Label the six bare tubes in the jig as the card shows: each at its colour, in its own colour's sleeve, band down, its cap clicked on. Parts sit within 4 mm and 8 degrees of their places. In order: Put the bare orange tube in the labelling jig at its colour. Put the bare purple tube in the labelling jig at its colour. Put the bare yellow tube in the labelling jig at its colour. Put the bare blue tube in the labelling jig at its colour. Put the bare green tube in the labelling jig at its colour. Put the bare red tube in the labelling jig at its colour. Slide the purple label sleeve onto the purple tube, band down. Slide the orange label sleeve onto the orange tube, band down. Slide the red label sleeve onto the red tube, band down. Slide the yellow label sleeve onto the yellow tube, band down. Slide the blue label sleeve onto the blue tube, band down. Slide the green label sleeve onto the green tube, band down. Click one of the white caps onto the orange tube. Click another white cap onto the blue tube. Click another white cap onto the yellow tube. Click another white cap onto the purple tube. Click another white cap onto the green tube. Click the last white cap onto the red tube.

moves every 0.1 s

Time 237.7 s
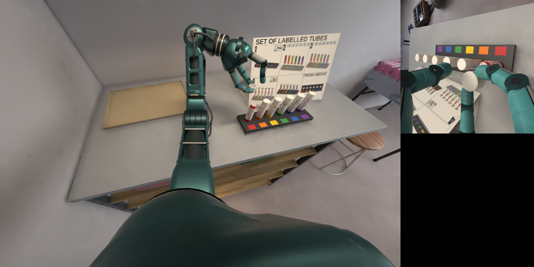C553 R548570355566571476433571524034t500468652i518511655m480511655e496587325 E482553

R519532493
R508528497
R502519499
R500509500
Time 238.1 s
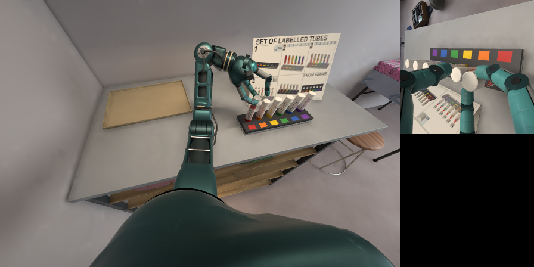C553 R553580353567570476434571524034t500468652i518511655m480511655e500596322 E482553

R500504500
hold
hold
R498501500
R496502501
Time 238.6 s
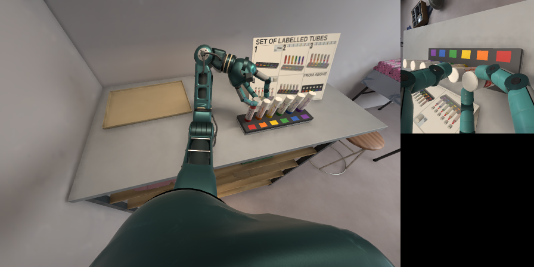C553 R553582353567571475434571524034t500468652i518511655m480511655e500597322 E482553

R497504501
R499505500
R500506500
R500506500
